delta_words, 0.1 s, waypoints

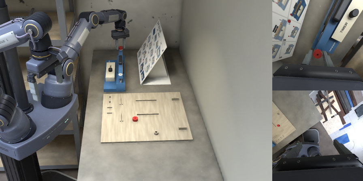R -292 617 919, 0 100 0, -45 0 -89, 110. L -100 1004 1992, 0 100 0, -93 0 -38, 36. Base. Camera 1138, 0 56 83, 100 0 0

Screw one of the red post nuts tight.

R right 0 tipaway 0 L left 1 away 1 ccw 27 B500499500
